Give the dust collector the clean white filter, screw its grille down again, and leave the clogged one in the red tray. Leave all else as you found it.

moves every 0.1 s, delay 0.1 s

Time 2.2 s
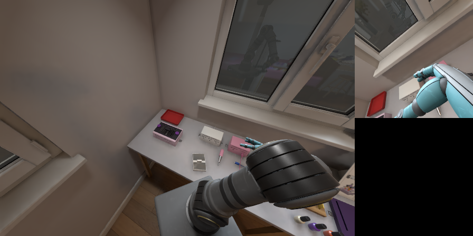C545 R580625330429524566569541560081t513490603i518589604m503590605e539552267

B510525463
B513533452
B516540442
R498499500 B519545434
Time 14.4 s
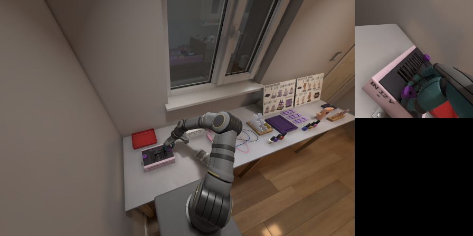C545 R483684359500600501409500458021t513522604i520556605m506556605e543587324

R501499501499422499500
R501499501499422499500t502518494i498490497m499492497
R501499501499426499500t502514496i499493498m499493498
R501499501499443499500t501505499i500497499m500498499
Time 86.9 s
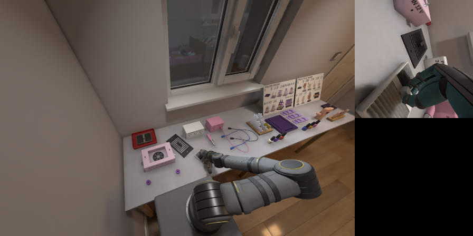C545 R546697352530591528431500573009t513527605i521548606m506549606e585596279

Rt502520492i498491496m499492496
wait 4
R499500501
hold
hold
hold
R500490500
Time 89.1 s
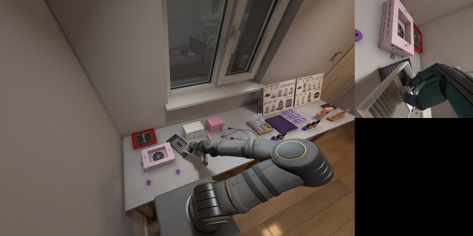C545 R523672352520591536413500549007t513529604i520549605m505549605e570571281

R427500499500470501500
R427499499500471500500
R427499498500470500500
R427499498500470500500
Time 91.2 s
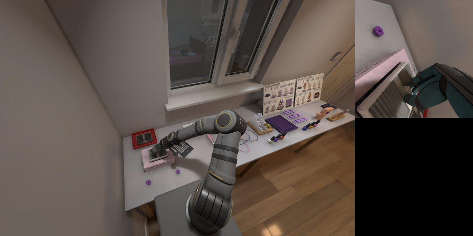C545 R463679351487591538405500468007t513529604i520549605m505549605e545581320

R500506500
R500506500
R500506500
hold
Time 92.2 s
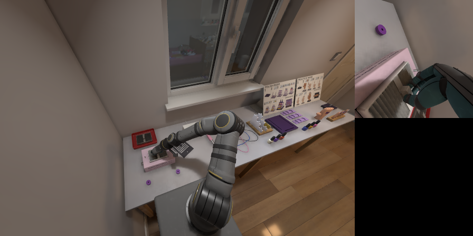C545 R463682351487591538405500468007t513529604i520549605m505549605e545583322

R501516500
R501515500
R500513500t502514495i498492497m500493497
R500509500t501505499i499497499m500498499
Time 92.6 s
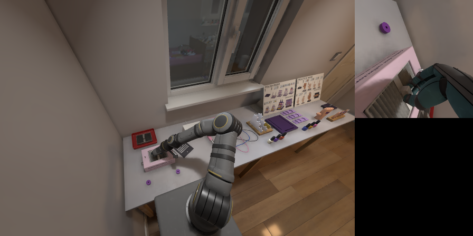C545 R463687351487591538405500468007t513529604i520549605m505549605e545587324

R500506500t500499500i500501500m500501500
Rt500499500i500501500m500502500
Rt500499500i500502500m500502500
Rt500498500i500502500m500502500
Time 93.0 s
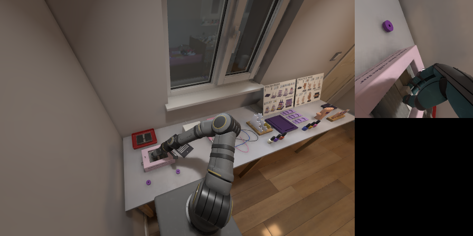C545 R463690351487591538405500468010t513527605i520550605m505550605e545589325

Rt500495500i500506500m500505500
Rt500492500i500508500m500508500
Rt500494500
hold
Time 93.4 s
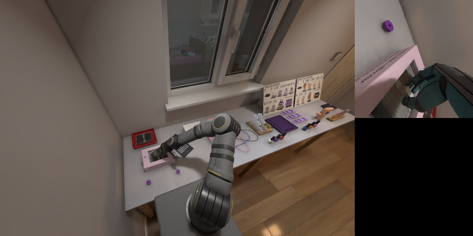C545 R463690351487591538405500468019t512523605i520555605m505555605e545590325

R500499501
R500491500
R500480501499502500500
R502466503495513499500t500497500i500503500m500503500
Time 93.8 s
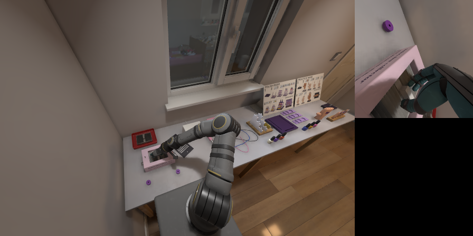C545 R463689351487591538405500468027t512520605i520559605m505559605e545589325

R505456506489528498500
R516458516482544498500
R529468526477555500500
R542481536475561504500
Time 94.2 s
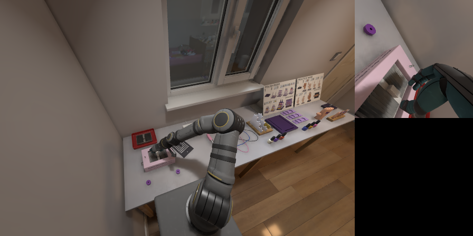C545 R465678353496595532401500490032t512517605i520562605m505562605e541577319

R551490543475563508500
R557495546477564513500
R560498547479564516500
R560502545482564520500
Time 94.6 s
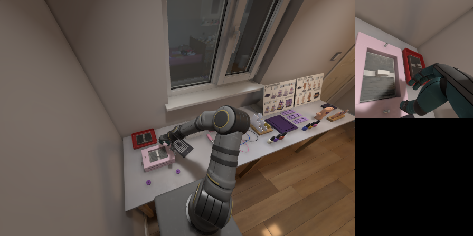C545 R479674363502600505415499553032t512517605i520562605m505562605e539569312

R558507541485564522500e547523499
R550520533489564524500e572552501
R540533524493564525500e584581500
R528541514498564526500e584609495
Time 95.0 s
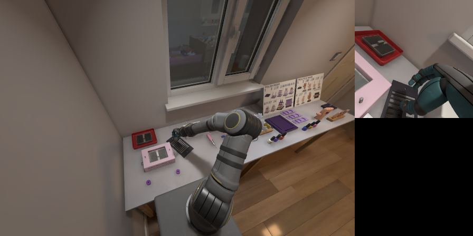C545 R496676375478597493468499595032t512517605i520562605m505562605e551574312

R517541508503564527500e565622491
R509531503508561525500
R503520500511555522500
R500510499511545516500e503572496
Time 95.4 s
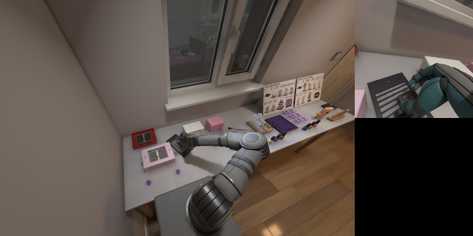C545 R503688379455588515534501594033t512517605i520562605m505562605e573607310

R498505498510534511500
R498502499507522507500
R498501499
hold
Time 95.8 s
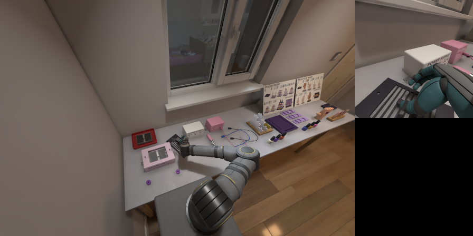C545 R503691380455578543570500572033t512517605i520562605m505562605e574626309

hold
hold
R499509500
R498518499
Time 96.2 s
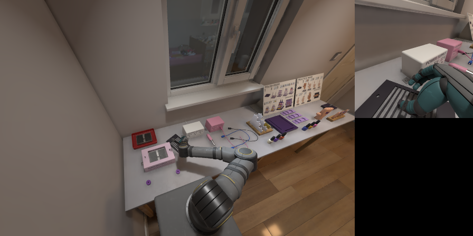C545 R503691380456576547573500569033t512517605i520562605m505562605e573628309

R498523499
R499523499t500504500i500497500m500497500
R499520499t500506500i500494500m500495500
R500518500m500495500
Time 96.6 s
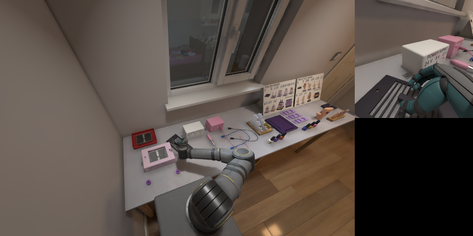C545 R503696379456576547573500569032t512517605i520561605m505562605e572630310

R499512500t500505500i500494500m500495500
R500507500t500505500i500494500m500495500
Ri500494500m500495500
Rt500505500i500494500m500495500
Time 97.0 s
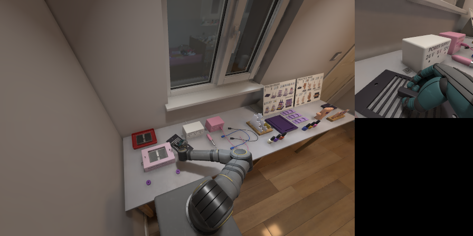C545 R502701379455576547572500569018t512524605i520554606m505555605e571632311

Rt500505500i500494500m500495500
Rt500503500i500499500m500495500
Rt500502500i500497499m500499500
Rt501511497i499493498m500496498
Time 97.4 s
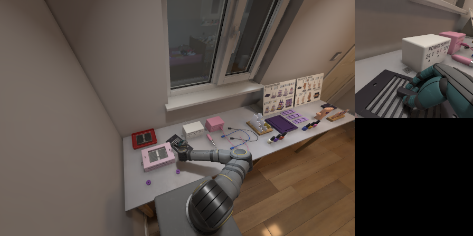C545 R503701379456576547573500569011t512526605i520550606m505550606e571632311

Rt502520493i498489496m499492496
Rt503526488i497486494m499489494
Rt503525489
Rt503525489i497485494m500488494
R500498501e501502498
R500491501m499489495e503498498
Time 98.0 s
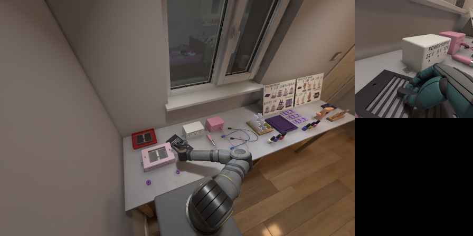C545 R503701379456576547573500569008t512528605i521549606m505549605e571633311

R500480500e505492498
R500465500e508482498
R500452500e510475497
R498443499500498500500e510470496
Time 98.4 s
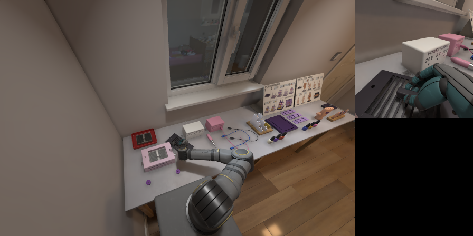C545 R503696379456576547573500569008t511528605i521548606m505550605e572630310

R496441497500496500500e511468494
R488449491500489500500e510472492
R479462485500481500500e509475491
R469477478500472500500e507479491
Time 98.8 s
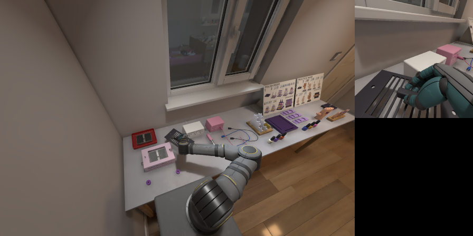C545 R502679378454576545570500571008t511528605i521548606m505550605e575621308

R462488473500466500500t505525489m500488494e507482492
R457495470500462500500
R455499469500460500500
R454500468500459500500
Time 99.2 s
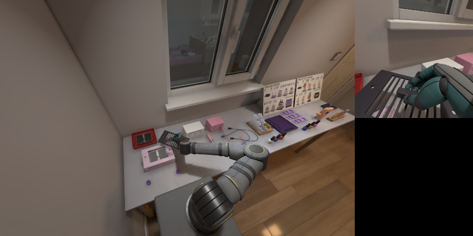C545 R490674371443577529544500590008t512528605i521548606m506550605e577615306

R454500468500459500500e491476510
R454500469500459500500e485476515
R456500470499461501500t506526489
R461502475499466501500
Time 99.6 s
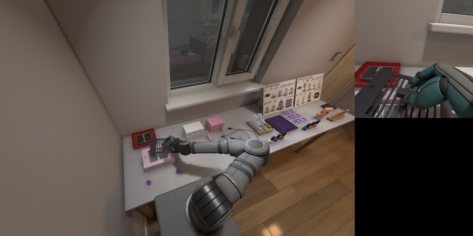C545 R476674361436577502503499600008t512528605i522548606m507550605e575609309

R469505480499473501500
R480509487500482500500
R490512493
R497510497500496500500
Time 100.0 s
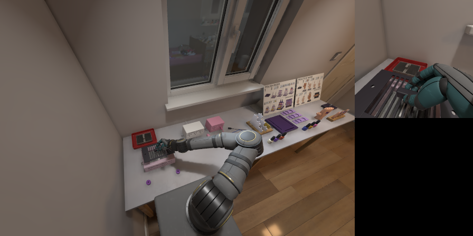C545 R465675353438577482471500596008t513528605i522548606m507550605e569603314

hold
hold
hold
hold
